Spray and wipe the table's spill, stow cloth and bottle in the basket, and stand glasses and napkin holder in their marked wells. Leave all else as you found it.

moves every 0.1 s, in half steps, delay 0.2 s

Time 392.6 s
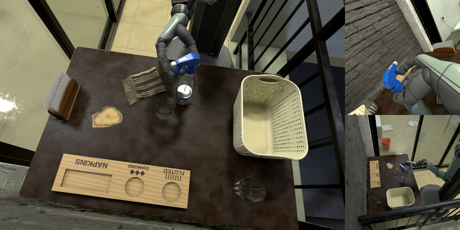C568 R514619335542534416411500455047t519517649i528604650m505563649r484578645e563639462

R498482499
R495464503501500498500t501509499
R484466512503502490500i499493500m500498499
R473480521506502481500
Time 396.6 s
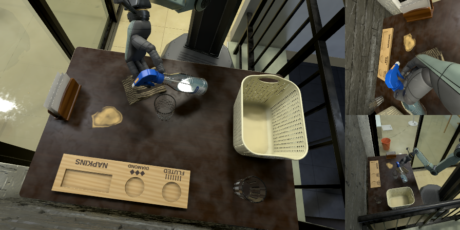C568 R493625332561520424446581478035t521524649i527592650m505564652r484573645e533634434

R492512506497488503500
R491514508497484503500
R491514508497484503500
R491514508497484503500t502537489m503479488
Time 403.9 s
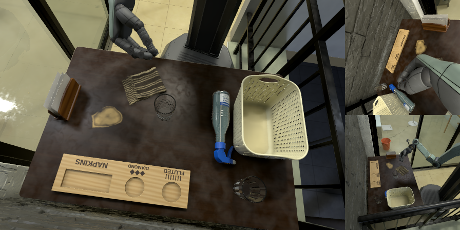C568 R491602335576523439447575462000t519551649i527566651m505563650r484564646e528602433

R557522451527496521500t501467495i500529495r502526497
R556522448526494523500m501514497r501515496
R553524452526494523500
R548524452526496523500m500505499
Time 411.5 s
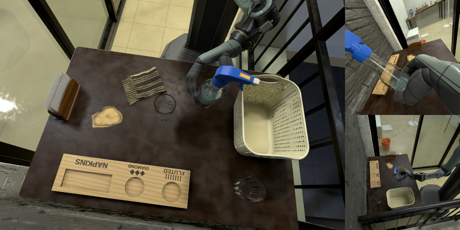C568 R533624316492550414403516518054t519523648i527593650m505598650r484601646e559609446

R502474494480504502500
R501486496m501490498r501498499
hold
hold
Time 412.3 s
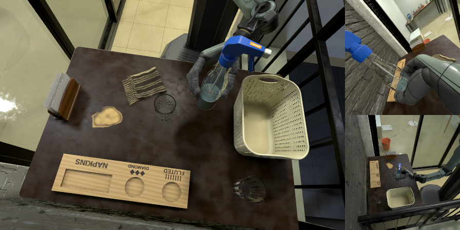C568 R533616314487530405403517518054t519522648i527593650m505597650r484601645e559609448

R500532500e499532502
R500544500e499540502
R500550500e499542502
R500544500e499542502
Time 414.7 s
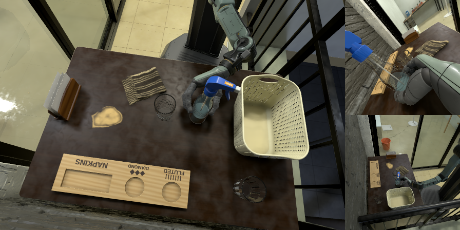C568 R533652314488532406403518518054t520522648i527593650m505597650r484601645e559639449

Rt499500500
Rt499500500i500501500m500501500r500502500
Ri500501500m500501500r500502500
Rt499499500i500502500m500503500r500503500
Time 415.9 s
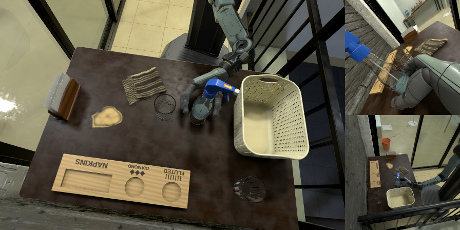C568 R533653315488532406403518519086t519504649i527608650m505611650r484614645e559639449

Rr500497500
Rr500497500
R499500502r500497500
R502494520
R506486542t500501500m500499500
R507482550t500504500i500496500m500496500r500496500
R506482548502498501500t500505500m500495500r500495500
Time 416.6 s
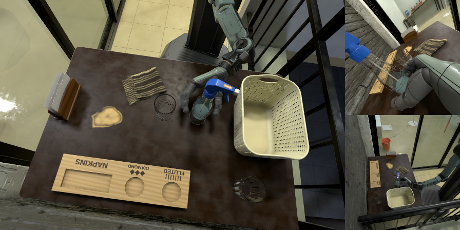C568 R533652316488532406403518519085t519504649i527608650m505609650r484609645e559639450

R501488532510496503500t500505500i500496500m500495500r500495500
R495494515520492504500t500501500i501500500m500499500r500496500
R489496513528490505500t500508500i500496500m500498500
R483492520532488504500t500501500i500498500
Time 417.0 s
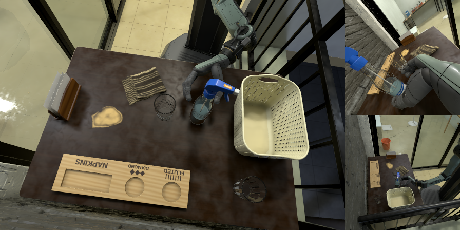C568 R534649326490537408403516517076t519509649i527604650m505604650r484604645e558639459

R476492524534488504500t500506500i500497500m500497500
R471492526534488504500t500498500i500500499m500499500
R464492527534488504500i500500499
R456494528534488504500i500501500
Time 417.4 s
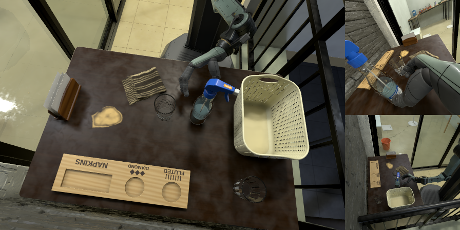C568 R530649331496558419401509511070t519513649i527601650m505602650r484602645e558639459

R448494526534488506500
R440496523534486506500
R431500518534488504500
R424504514534488504500
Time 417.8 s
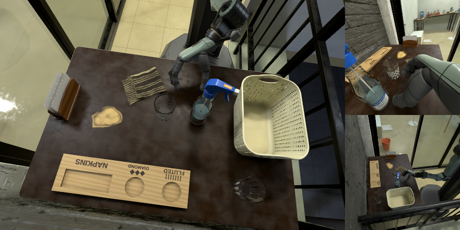C568 R520648338501577436400504503072t519511649i527602650m505602650r484602645e558639455

R417508512536488507500
R411512510536488507500
R408516507534490506500
R408520505534490506500
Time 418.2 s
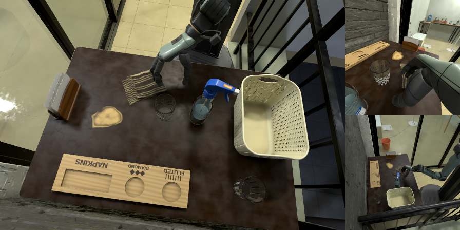C568 R503650342504591459400501494072t519511649i527602650m505602650r484602645e554639443

R424520503534488506500
R441518502532490506500
R465520499523492505500
R486524498515496505500
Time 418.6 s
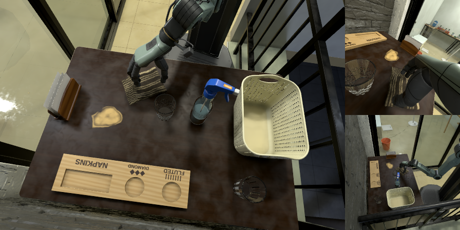C568 R484655345503599483401501485072t519511649i527602650m505602650r484602645e546636431

R498532499
R500536500
R500528500
hold
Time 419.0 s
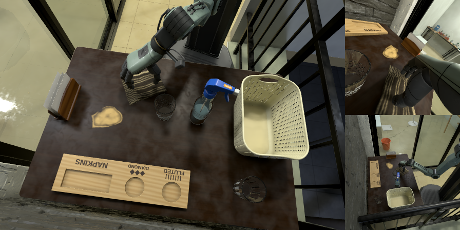C568 R481661345501600493402500482072t519511649i527602650m505602650r484602645e545635430

hold
hold
hold
hold
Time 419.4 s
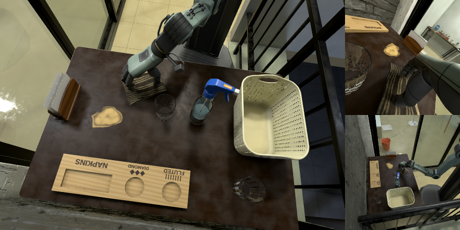C568 R481663345501600493402500482072t519511649i527602650m505602650r484602645e546636431

R500502500t500501500i500499500m500499500r500499500
Rt500504500i500495500m500495500r500496500
R500502500t500505500r500495500
R500502500i500495500m500495500r500495500
Rt500504500i500495500m500495500r500495500
R502502501t500504500i500495500m500495500r500495500
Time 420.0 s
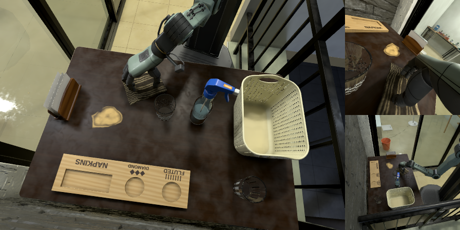C568 R481664345501600493402500482064t519514649i527598650m505598650r484598645e546636431

R502504501i500495500m500495500r500495500
Rt500504500i500495500m500495500r500495500
Rt500504500i500495500m500495500r500495500
Rt500504500i500495500m500495500r500495500
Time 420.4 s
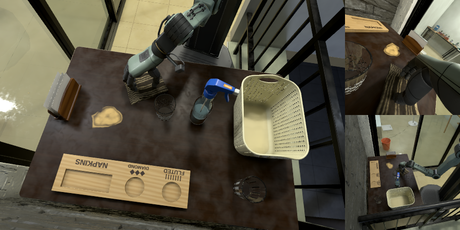C568 R481664345501600493402500482055t519518649i527592650m506593650r484593645e546636431

Rt500504500i500495500m500495500r500495500
Rt500504500i500495500m500495500r500495500
R500504500t500505500i500495500m500495500r500495500
Rt500505500i500495500m500495500r500495500
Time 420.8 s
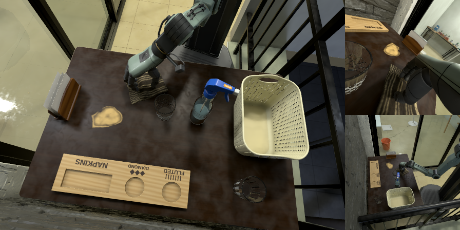C568 R481664345501600493402500482045t520523649i527586650m506587650r484586645e546636431

Rt500505500i500495500m500496500r500495500
Rt500505500i500495500m500496501r500495500
Rt500505500i500495500m500496501r500495500
Rt500506500i500495500m500496501r500495500
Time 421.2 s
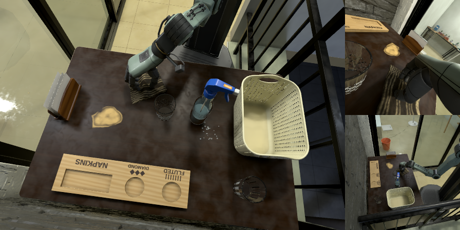C568 R481664345501600493402500482034t520528649i527580650m506582649r484580645e546636431

Rt500506500i500495500m500495500r500495500
Rt500506500i500495500m500495500r500495500
Rt500506500i500495500m499495500r500495500
Rt500506500i500494500m499495500r500495500
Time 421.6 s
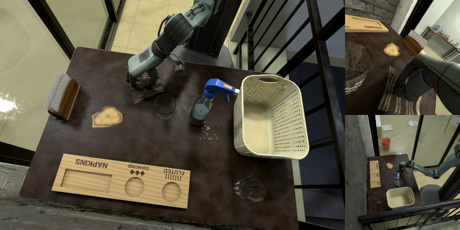C568 R481664345501600493402500482022t520534649i527574650m506576650r484574646e546636431

Rt500506500i500494500m500496501r500495500
R500504500t500506500i500494500m500496501r500495500
Rt499507499i500494499m500495500r500495500
Rt500507499i500493499m500495500r500495500
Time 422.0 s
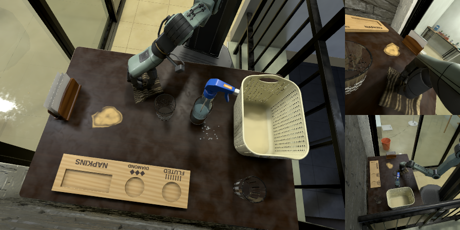C568 R481664345501600493402500482009t520540649i527567650m505570650r484568646e546636431

Rt500507499i500494499m500495500r500495500
Rt500502499i500494499m500495500r500495500
Ri500498499m500495500r500496500
Rm500495500
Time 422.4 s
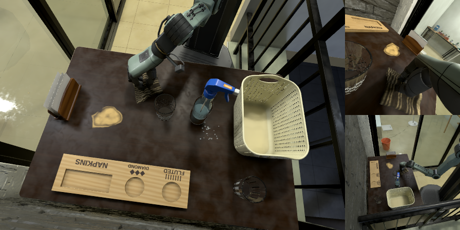C568 R481664345501600493402500482003t519542650i528564651m505565650r484562646e546636431

Rt500505499i500498499m500498500
Rt501516495i499491497m500498498
Rt503530489i499483493m501495496
Rt505541481i498476489m501490494
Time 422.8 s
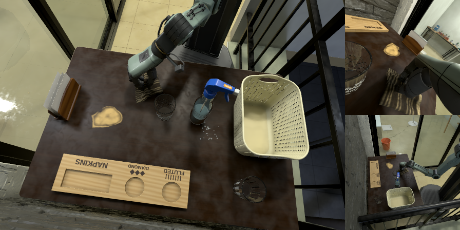C568 R481664345501600493402500482002t520541649i528563650m505562650r484559646e546636431

R500502500m501490495
hold
R500504500
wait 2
R497488497
R493476489
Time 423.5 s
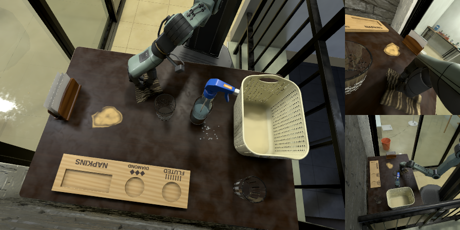C568 R481664345501600493402500482000t520543649i527563651m505562649r484559646e546636431

R481478467
R465490445
R453494429
R447494421500502500500
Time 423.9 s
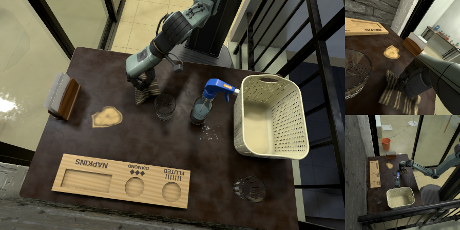C568 R479661342501600493402500482000t520543649i527563651m505562649r484559646e544634427

R444492418500504500500
R445492420499504502500
R453494429499504502500
R465498443497504501500
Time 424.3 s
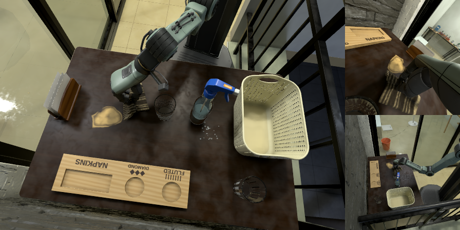C568 R466659323502600494401501484000t520543649i527563651m505562649r484559646e532623407

R480510469
R493522489
R498520499
R499508502500500500500
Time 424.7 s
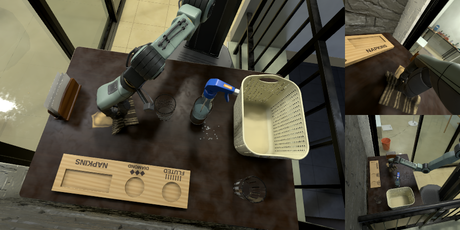C568 R460661312501600494401500486000t520543649i527563651m505562649r484559646e529618400

hold
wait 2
R500502500
R499506496
R486506479
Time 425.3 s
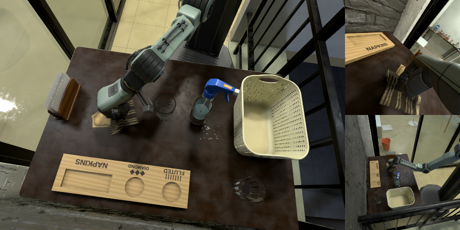C568 R460662313501600493401500486000t520543649i527563651m505562649r484559646e529618400

R470504461
R451502462
R439504473
R432504489
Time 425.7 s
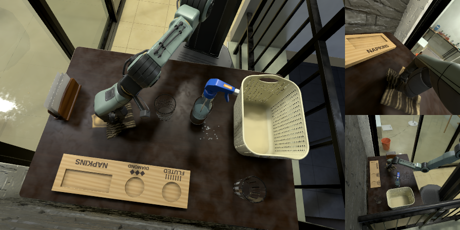C568 R455664307501600494401500486000t520543649i527563651m505562649r484559646e524611394

R430504503m501490495
R439506521
R453506536
R487508548
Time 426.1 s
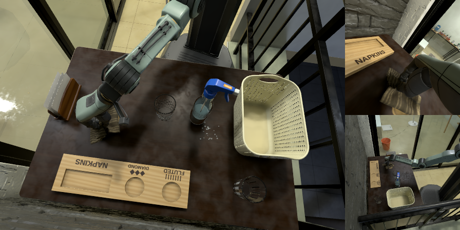C568 R441664305501600494401500486000t520543649i527563651m505562649r484559646e515603390

R522510551
R549510543
R566510531
R573512514
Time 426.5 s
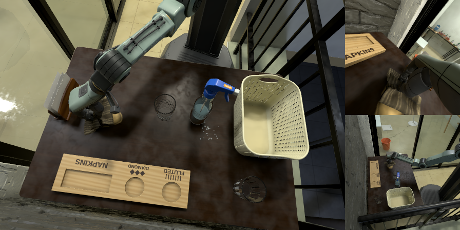C568 R440664315501600493401500486000t520543649i527563651m505562649r484559646e519613399

R574512498
R567514481
R552514468
R515512467
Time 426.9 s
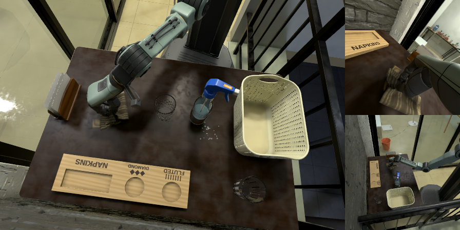C568 R454664316500600493401499486000t519543649i527563651m505562649r484559646e527619402

R477512474
R452512481
R441512488
R437512493
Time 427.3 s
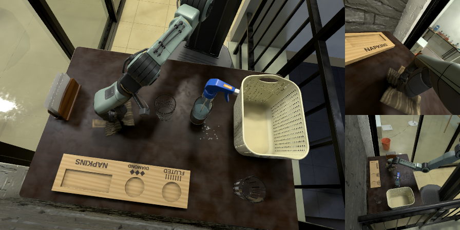C568 R456664310501600493401500486000t519543649i527563651m505561649r484559646e526615398

R438510497
R442510503
R453510508
R490510518
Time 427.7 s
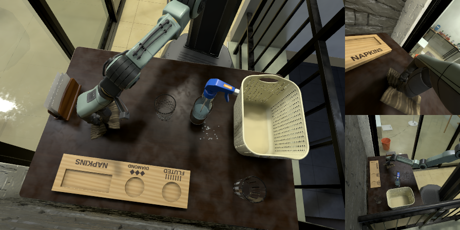C568 R441664308501600493401500486000t519543649i527563651m505561649r484559646e516605392

R528512524
R554512523
R565512518
R570514511
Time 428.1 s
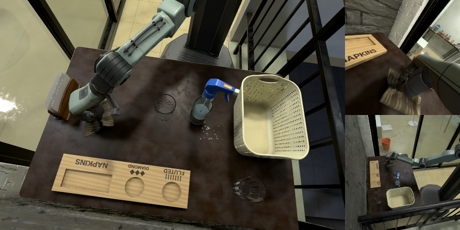C568 R440664312501600493401500486000t519543649i527563651m505562649r484559646e519610396

R567514506
R563514499
R553514491
R520514477
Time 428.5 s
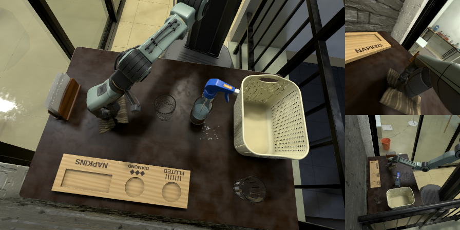C568 R454664314500600493401499486000t519543649i527563651m505562649r484559646e527617400

R482514463
R454514465
R440512477
R433512492
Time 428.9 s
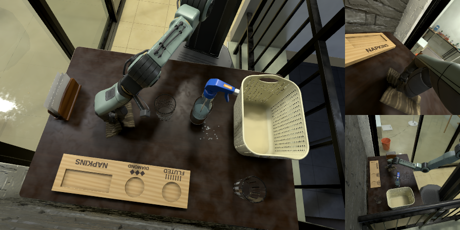C568 R455664308501600493401500486000t519543649i527563651m505561649r484559646e524611394

R432510502
R441510515
R454510527
R486510539
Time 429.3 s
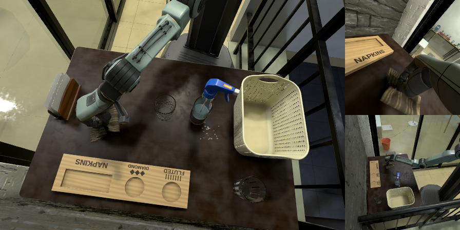C568 R441664306501600494401500486000t519543649i527563651m505561649r484559646e515603391

R518512543
R544512539
R559512531
R565514527
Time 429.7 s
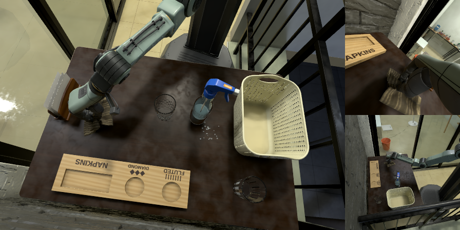C568 R439664314501600493401500486000t519543649i527563651m505562649r484559646e518612398

R565514527
R556514541
R546514554
R535514563
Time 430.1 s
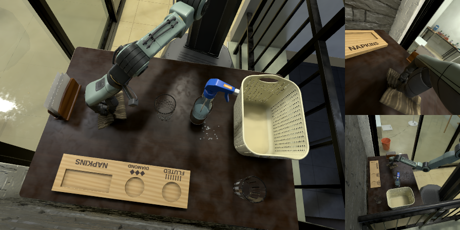C568 R450664318500600493401499486000t519543649i527563651m505562649r484559646e525619403

R526514571
R516514576
R511514573
R507514546
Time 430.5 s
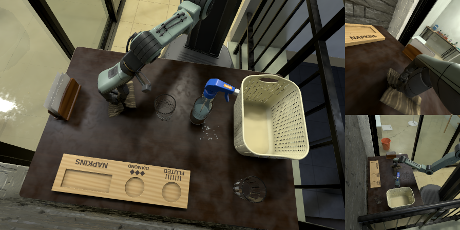C568 R458664331500600492401499486000t520543649i527563651m505561649r484559646e532627415

R505514518
hold
hold
hold
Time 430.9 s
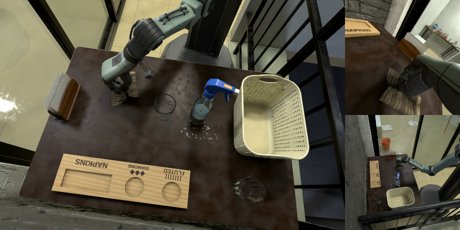C568 R459664340501600492401499486000t520543649i527563651m505561649r484559646e535631421

R505486504500496500500
R514466509499492502500
R535446515494486506500
R558432522491482508500
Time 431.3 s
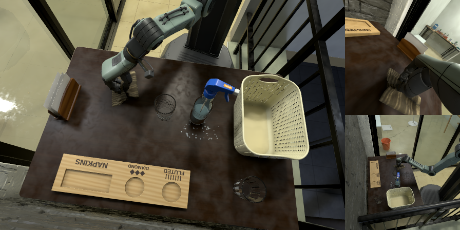C568 R459662341500600493401499484000t519543649i527563651m505562649r484559646e535631422

R571426520491480510500
R577430516490480512500
R582436513493482510500
R586440512493482510500
